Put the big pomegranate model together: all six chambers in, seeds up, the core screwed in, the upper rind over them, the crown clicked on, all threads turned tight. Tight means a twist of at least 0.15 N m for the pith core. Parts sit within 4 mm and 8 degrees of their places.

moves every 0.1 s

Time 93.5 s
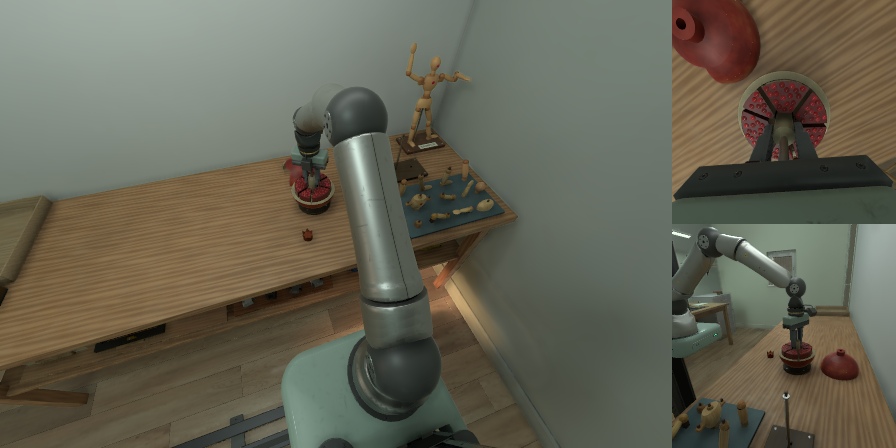C553 R480657417500600500594500467028e509556343

R501501501500553500500
R501501501500553500500
R501501501500554500500
R501501501500554500500
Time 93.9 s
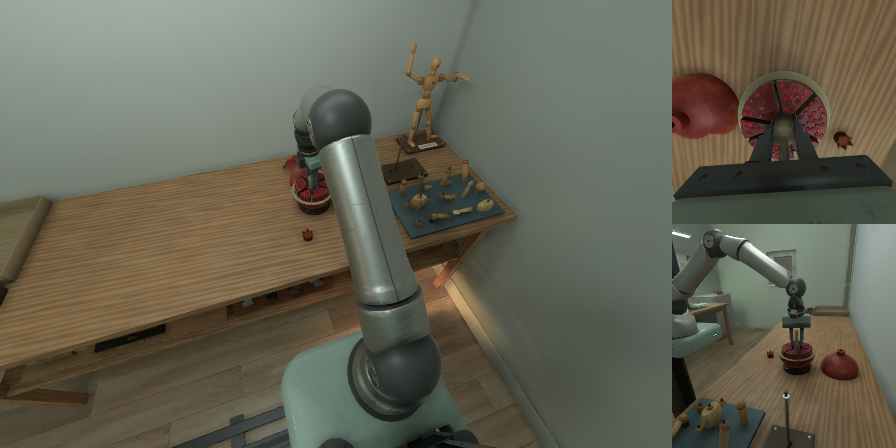C553 R480657417500600500540500408028e502556340

R501501501500553500500
R501501501500551499500
R501501501500542500500
R501501501500530500500
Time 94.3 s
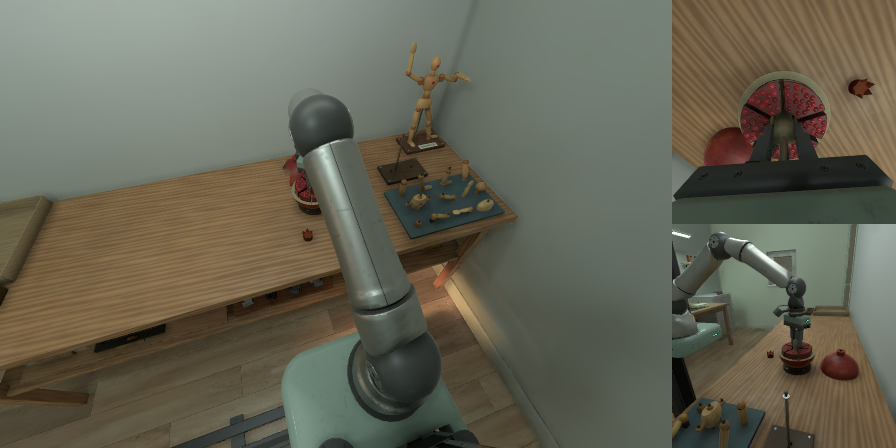C553 R480658417500600500466500406028e495557338

R501501501500516500500
hold
hold
R501501500500499500510
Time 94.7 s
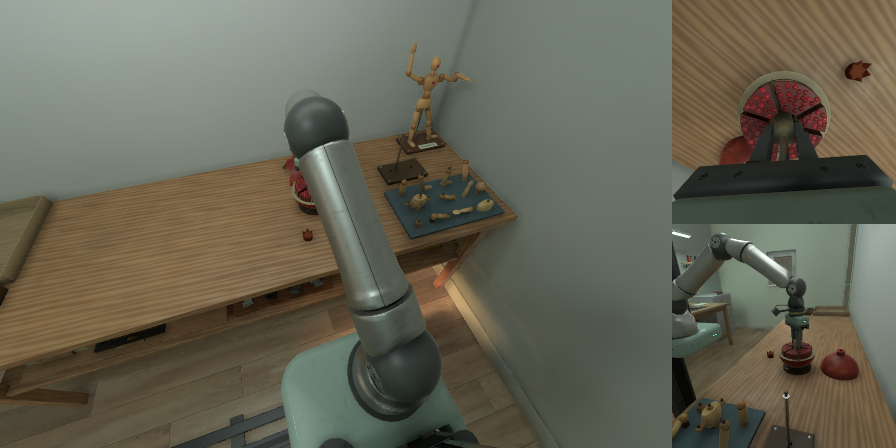C553 R480658417500600500453500412028e494557338

R501501500500499500508
hold
R499500500
hold
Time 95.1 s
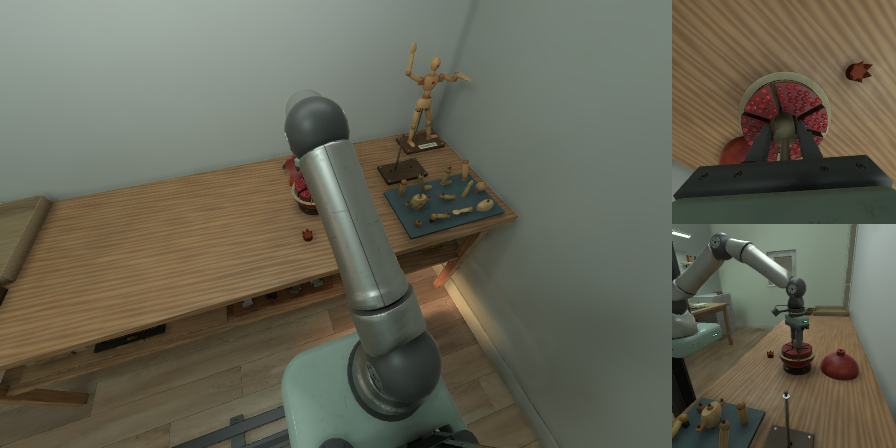C553 R480658417500600500453500412036e494557338

hold
hold
R500500500500477500500
R500500500500454500500
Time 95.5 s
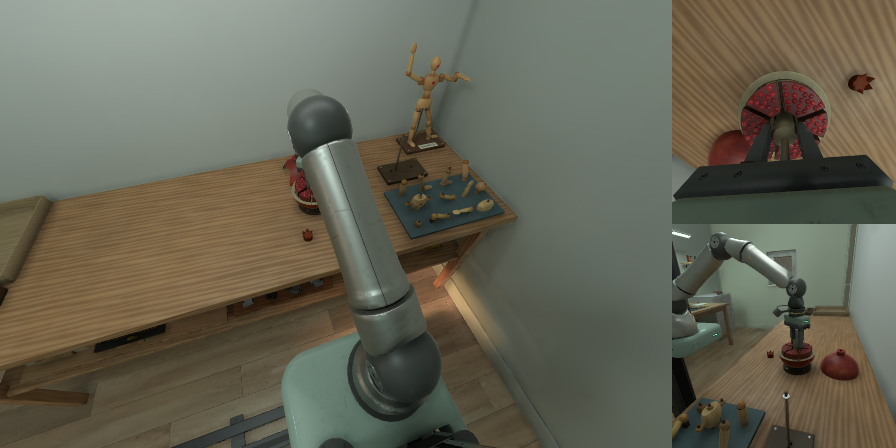C553 R480658417500600500476500403036e495557338

R500500500500447500500
R500500500500447500500
R500500500500447500500e518498506
R500500500500447500500
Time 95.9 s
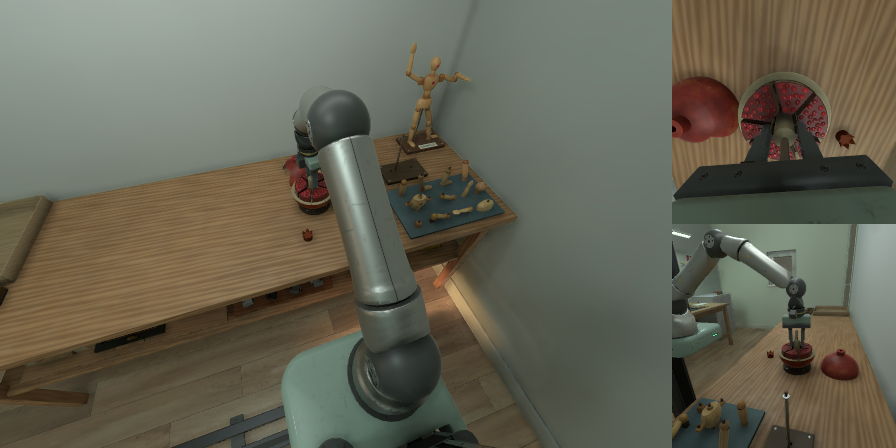C553 R480658417500600500555500416036e502556341

R500500500500447500500
R500500500500447500500
R500500500500447500500
R500500500500447500500
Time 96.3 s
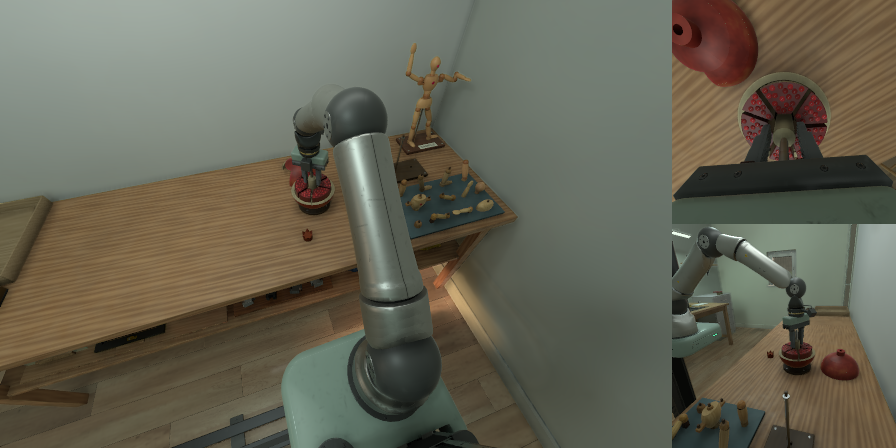C553 R480658417500600500599500483036e509556343

R500500500500447500500
R501500500500447500500
R500500500500447500500
R500500500500447500500
